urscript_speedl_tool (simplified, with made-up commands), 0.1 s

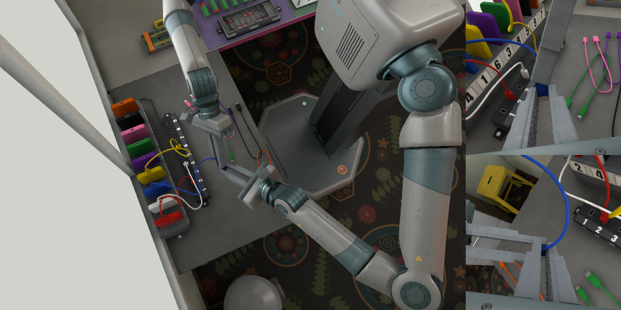R -38 1062 300, 17 75 -64, -67 57 48, 8. L -20 1084 283, -67 56 48, 59 0 81, 16. Base. Camera 1226, 0 96 29, 100 0 0

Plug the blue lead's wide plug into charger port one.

right: speedl(in_tool([0.000, 0.000, 0.000, 0.00, 0.00, 0.00]), a=5)
right: rq_move(255)
left: speedl(in_tool([0.000, 0.000, 0.000, 0.00, 0.00, 0.00]), a=5)
left: rq_move(184)
set_base([0.000, 0.000, 0.00])
